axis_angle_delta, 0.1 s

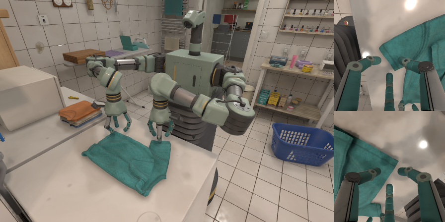R 489 -131 893, 0 0 -100, -100 -2 0, 44, tips 0 -30 146, 26 15 147, -26 15 147. L 424 58 894, 0 0 -100, 86 51 0, 44, tips 0 30 147, 26 -15 147, -26 -15 147. Base. Camera 905 396 1368, -73 -46 -51, -55 83 2

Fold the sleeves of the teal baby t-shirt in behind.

right position: -0.2 0.0 -1.6; rotation: 0.03 0.12 0.99 0.5; gripper: 4.4; thumb: 0.0 0.0 0.0; index: 0.0 0.0 0.0; middle: -0.1 0.0 0.0
left position: -0.1 -0.1 -1.6; rotation: 0.01 0.04 1.00 1.5; gripper: 4.4; thumb: 0.0 0.0 0.1; index: 0.0 0.0 0.0; middle: 0.0 0.0 0.0
base: 0.0 0.0 0.0
